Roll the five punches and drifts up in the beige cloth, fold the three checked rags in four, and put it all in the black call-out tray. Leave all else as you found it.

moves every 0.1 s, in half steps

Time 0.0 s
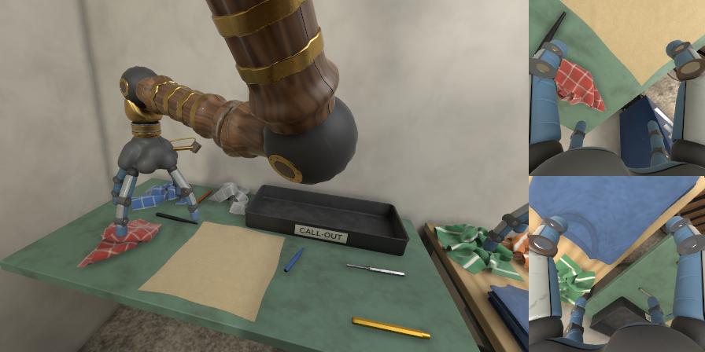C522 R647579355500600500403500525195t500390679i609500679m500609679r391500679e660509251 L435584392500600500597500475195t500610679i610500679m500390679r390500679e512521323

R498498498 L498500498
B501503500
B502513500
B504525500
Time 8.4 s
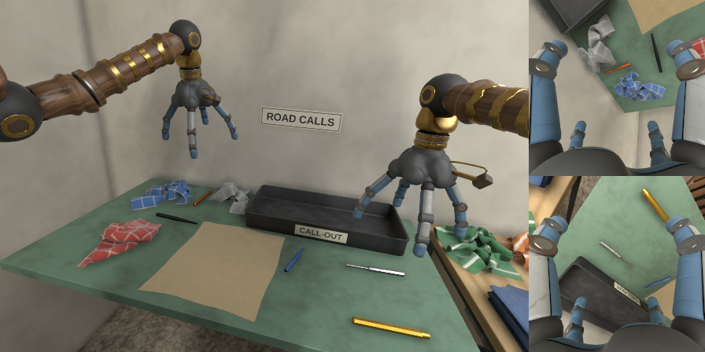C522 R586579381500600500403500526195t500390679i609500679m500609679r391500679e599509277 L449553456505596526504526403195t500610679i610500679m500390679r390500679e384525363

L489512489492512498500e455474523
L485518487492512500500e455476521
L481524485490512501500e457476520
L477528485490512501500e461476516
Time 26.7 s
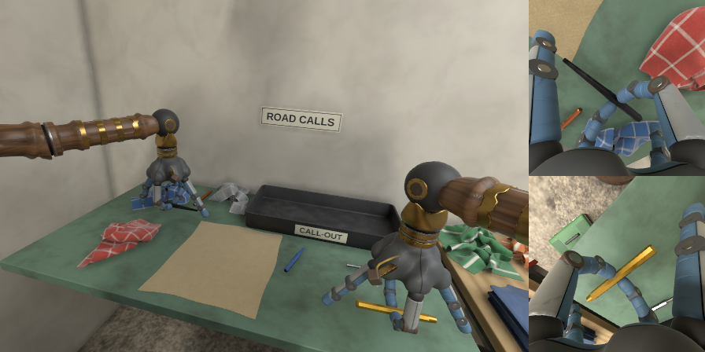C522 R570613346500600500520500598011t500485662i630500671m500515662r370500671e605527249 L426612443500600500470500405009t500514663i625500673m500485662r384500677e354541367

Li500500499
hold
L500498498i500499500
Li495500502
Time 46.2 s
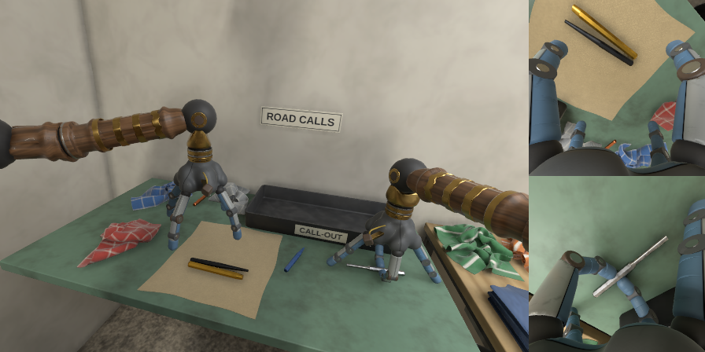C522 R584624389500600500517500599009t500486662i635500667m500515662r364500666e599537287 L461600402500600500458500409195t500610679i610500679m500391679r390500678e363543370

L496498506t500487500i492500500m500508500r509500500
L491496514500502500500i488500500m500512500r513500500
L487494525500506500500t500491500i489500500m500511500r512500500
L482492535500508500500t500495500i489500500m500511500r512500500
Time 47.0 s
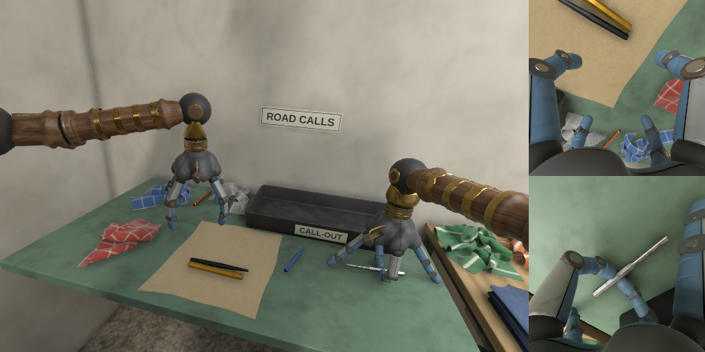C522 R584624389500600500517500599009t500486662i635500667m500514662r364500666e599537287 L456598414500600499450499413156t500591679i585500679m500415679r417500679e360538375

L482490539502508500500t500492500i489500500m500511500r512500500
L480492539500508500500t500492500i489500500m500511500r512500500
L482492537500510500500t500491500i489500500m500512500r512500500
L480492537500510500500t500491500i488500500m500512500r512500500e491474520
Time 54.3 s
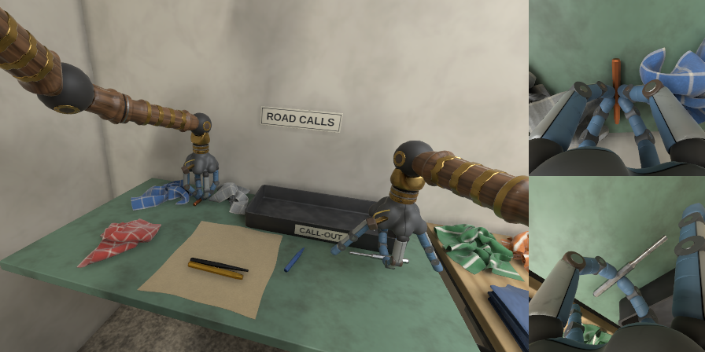C522 R584614389499600500517500599009t500486663i629500671m500514663r370500671e601535286 L442620483500600500412500452011t500516677i515497677m503485677r486503676e387518400

Lt500497499i493503497r506497497
Li492503496m497508496
Lt500496498i491503495m497509495r507497496
Lt500497499i493503497m497506497r505497498
L498498498
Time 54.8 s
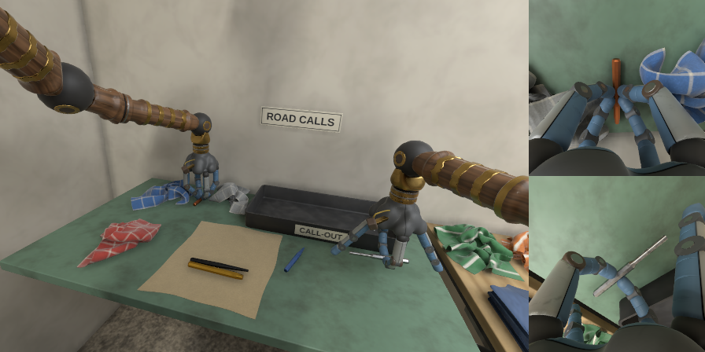C522 R584614389499600500517500599009t500486663i629500671m500514663r370500671e601535286 L442620483500600500412500452010t500515677i515497677m503485677r486503677e387517400

L498496498
L498494498
L498486498t500496498i492503496m497508496r507497496
L498480498t500496497i491503495m498509495r508497495
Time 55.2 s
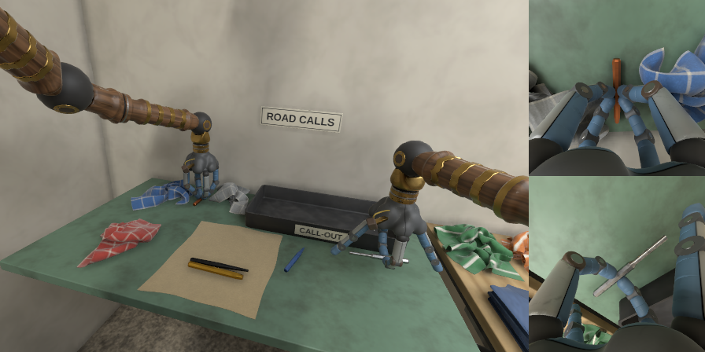C522 R584614389499600500517500599009t500486663i629500671m500514663r370500671e601535286 L442619483500600500412500452010t500515677i515497677m502485677r486503677e386517400

L498478498t500495497i490503494m498510495r509497494
L496478496t500494497m498511494r510497494
L498474498t500494497
L498472498
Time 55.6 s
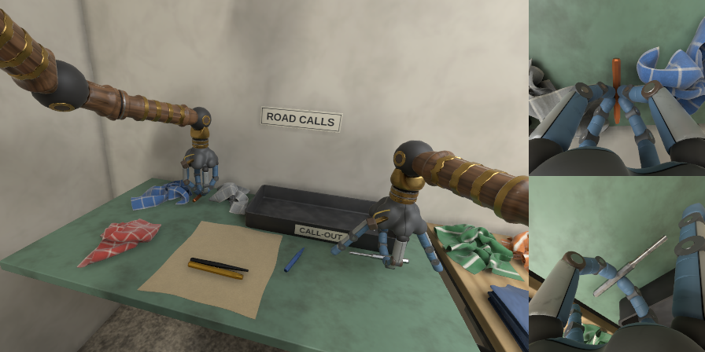C522 R584614389499600500517500599009t500486663i629500671m500514663r370500671e601535286 L442614483500600500412500452010t500514677i515497677m502485677r486503677e384516400

L498468498
L498468498
L498478498
hold
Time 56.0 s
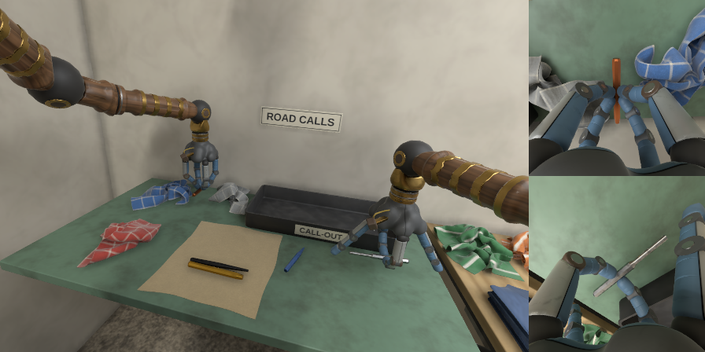C522 R584614389499600500517500599009t500486663i629500671m500514663r370500671e601535286 L442609483500600500412500452010t500514677i515497677m502485677r486503677e381515401

hold
L497496490
L493494478500496498500
L490492461500492498500e470508490
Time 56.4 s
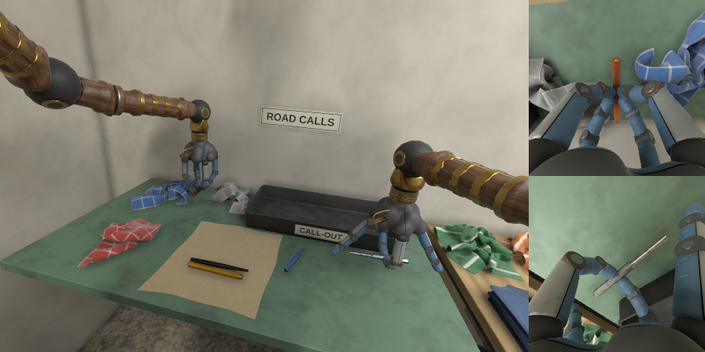C522 R584614389499600500517500599009t500486663i629500671m500514663r370500671e601535286 L442608481500600500413500451010t500514677i515497677m502485677r486503677e379516399

L489492451500490500500
L491492447500490500500
L495494446500492500500
L497496446498492500500
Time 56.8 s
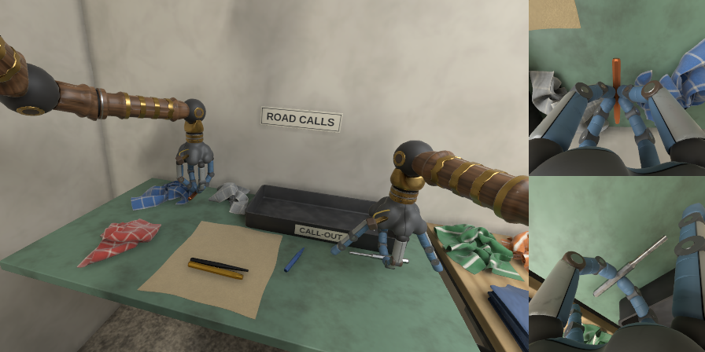C522 R584614389499600500517500599009t500486663i629500671m500514663r370500671e601535286 L440607472500600501416501445010t500514677i515497677m502485677r486503677e369519394

L497496448498490500500
L499496448498490500500e479514481
L499496448500492500500e479514481
L499496446498492500500e481516479
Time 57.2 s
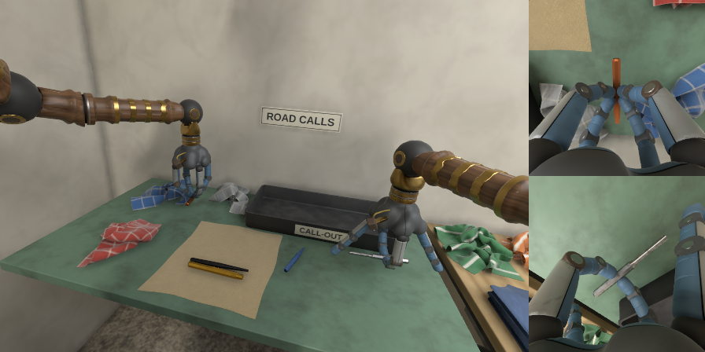C522 R584614389499600500517500599009t500486663i629500671m500514663r370500671e601535286 L440606459500600501421501439010t500514677i515497677m502485677r486503677e362523389

L501498446498490500500e485518479
L501498452498486500500e489518479
L502498458498480500500e493520480
L506498460500476500500e499520482
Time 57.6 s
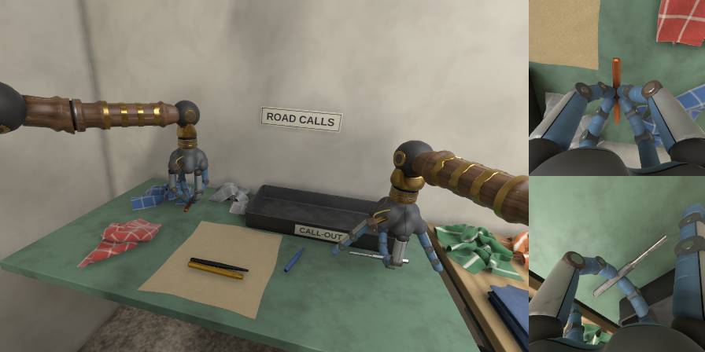C522 R584614389499600500517500599009t500486663i629500671m500514663r370500671e601535286 L441606448500600500428500430010t500514677i515497677m502485677r486503677e359528383

L508500460500474500500e501522482
L510500459498474500500
L512500457498474500500
L517498455500474500500
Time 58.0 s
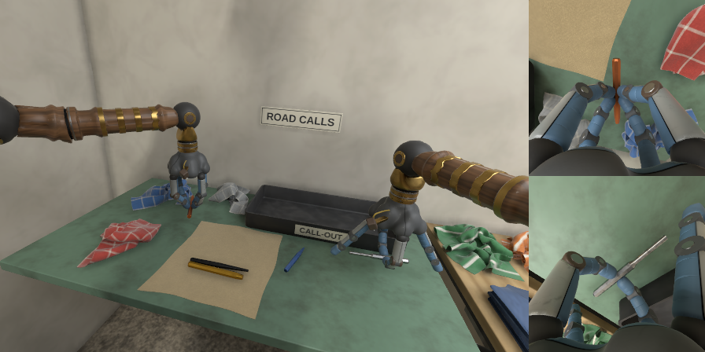C522 R584614389499600500517500599009t500486663i629500671m500514663r370500671e601535286 L443607441500600500441500419010t500514677i515497677m502485677r486503677e358534378

L519498453500474500500
L521500451500476500500
L521500453500476500500
L521500453500474500500e515522483
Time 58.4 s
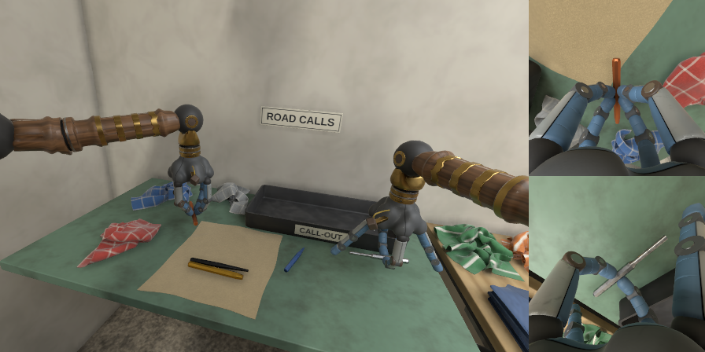C522 R584614389499600500517500599009t500486663i629500671m500514663r370500671e601535286 L447607431501600500458501409010t500514677i515497677m502485677r486503677e360540372

L523500453498474500500
L521500455498474500500
L523502455500474500500
L523500455500474500500
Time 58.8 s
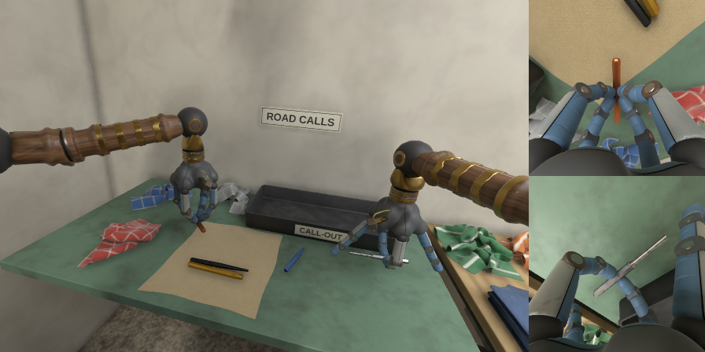C522 R584614389499600500517500599009t500486663i629500671m500514663r370500671e601535286 L453607420500600500480500402010t500514677i515497677m502485677r486503677e363546366

L523500455500476500500
L518500459500476500500
L518502461500474500500
L518502461500474500500e519520479
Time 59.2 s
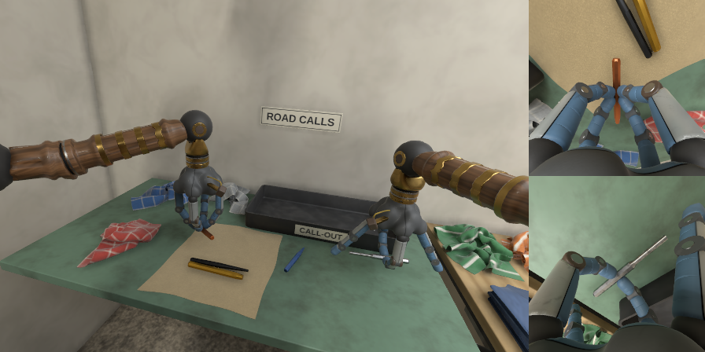C522 R584614389499600500517500599009t500486663i629500671m500514663r370500671e601535286 L458608412501600500497500400010t500514677i515497677m502485677r486503677e368552360

L516500459500476500500
L516500457500480500500
L519502453498484500500
L521502453498484500500
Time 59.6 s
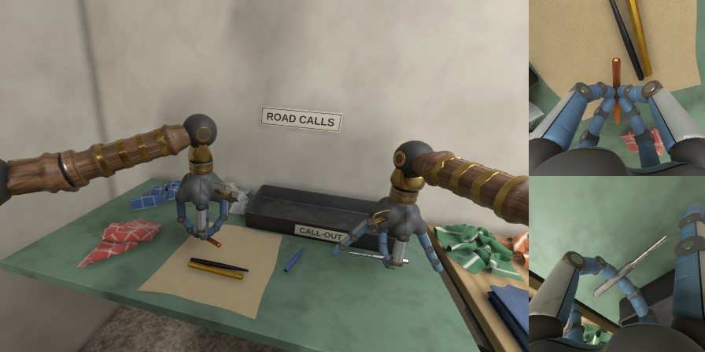C522 R584614389499600500517500599009t500486663i629500671m500514663r370500671e601535286 L463609401501600500516500401010t500514677i515497677m502485677r486503677e371557354

L521500453500484500500
L521502453500484500500
L521502451500484500500
L521502451500482500500
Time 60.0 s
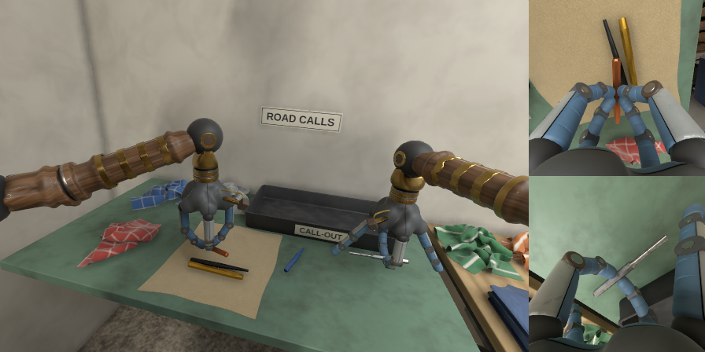C522 R584614389499600500517500599009t500486663i629500671m500514663r370500671e601535286 L468609391501600500528500404010t500514677i515497677m502485677r486503677e376562346

L521504453500482500500e522516473
L521504455500480500500e522514473
L518504457500478500500e522516469
L514508463500478500500e520514471
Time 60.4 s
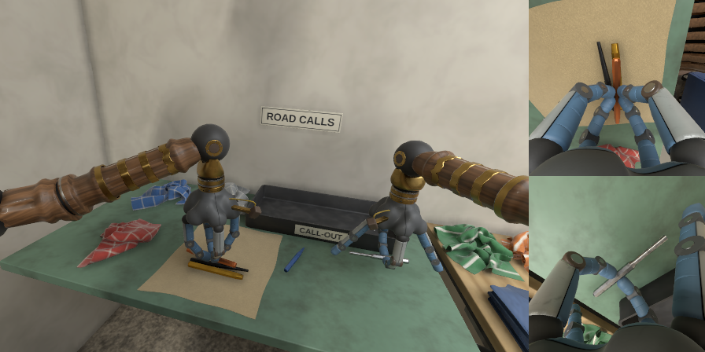C522 R584614389499600500517500599009t500486663i629500671m500514663r370500671e601535286 L473610381501600500543500410010t500514677i515497677m502485677r486503677e380565339

L508512470500482500500
L503516480500490500500
L501516488
L498510494
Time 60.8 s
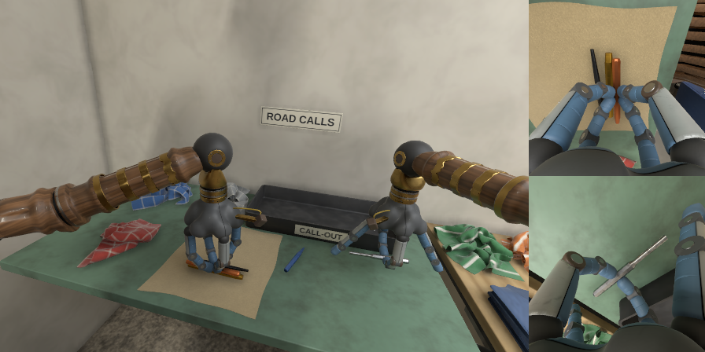C522 R584614389499600500517500599009t500486663i629500671m500514663r370500671e601535286 L474614377500600500551500414010t500514677i515497677m502485677r486503677e381567336

hold
L498498500
hold
L498498498
L498500498
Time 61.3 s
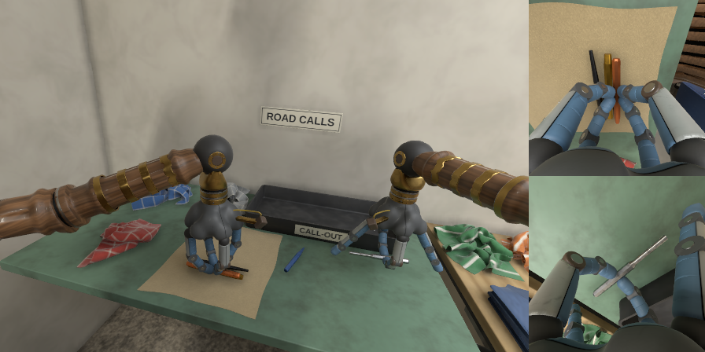C522 R584614389499600500517500599009t500486663i629500671m500514663r370500671e601535286 L475615377500600500551500414010t500514677i515497677m502485677r486503677e381567336

L498502500
L498504500
L500504498498502500500
L500504498
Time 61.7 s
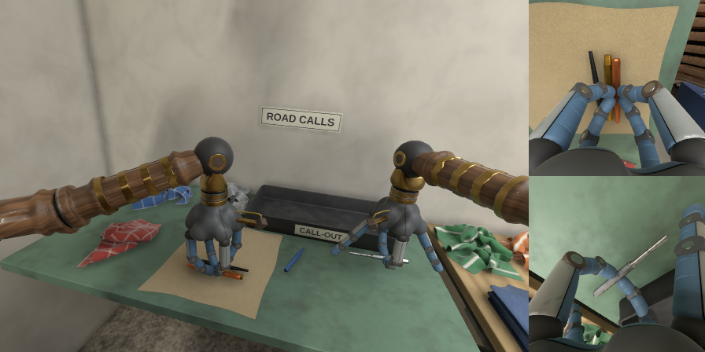C522 R584614389499600500517500599009t500486663i629500671m500514663r370500671e601535286 L475616377500600500550500414010t500514677i515497677m502485677r486503677e381567336

L498504498
hold
hold
hold
L498498500t500496497i491503494m498509495r508497495
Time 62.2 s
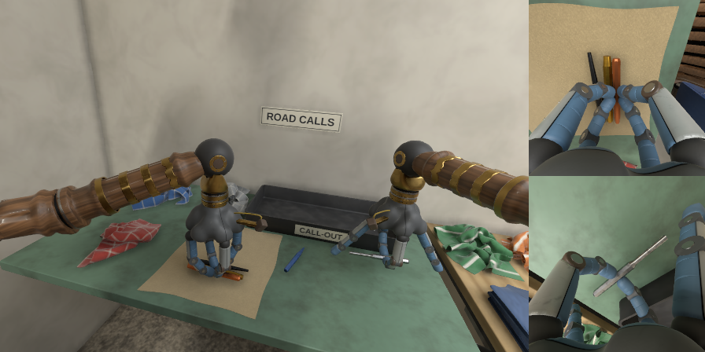C522 R584614389499600500517500599009t500486663i629500671m500514663r370500671e601535286 L475617377500600499550499413010t500514677i515497677m502485677r486503677e381567336

Lt500502499i499503498m498501498r501497498
Lt500508501i507503501m498493501r493497501
Lt500510502i510503502m498490502r490497502
Lt500509503i510501503m498490503r489497503
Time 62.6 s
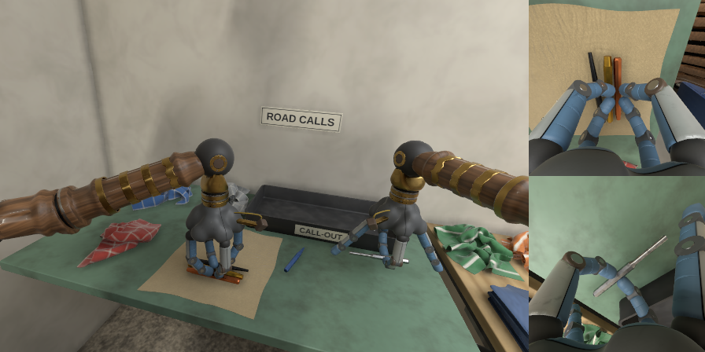C522 R584614389499600500517500599009t500486663i629500671m500514663r370500671e601535286 L475616377500600499550499413021t500521678i519500677m501481677r481501677e381567336

L498500498t500504502m499494502r494499502
Lt500501501
Li501500500m500499500
Li501500500m500499500
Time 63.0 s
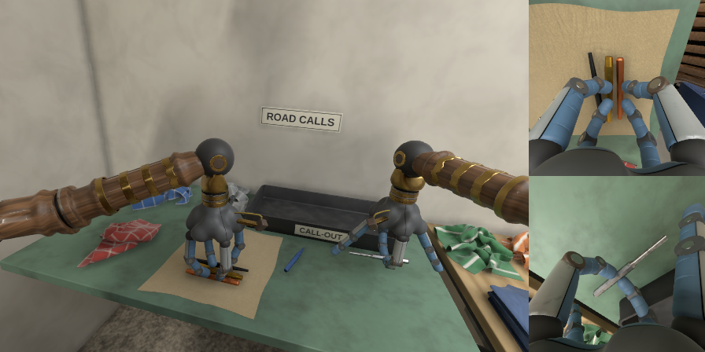C522 R584614389499600500517500599009t500486663i629500671m500514663r370500671e601535286 L475616377500600499550499413030t500525679i524500679m500476679r475500679e381567336

hold
hold
hold
R496490498 L496486498i502500501m500499501
R494484498 L496472498500502500500
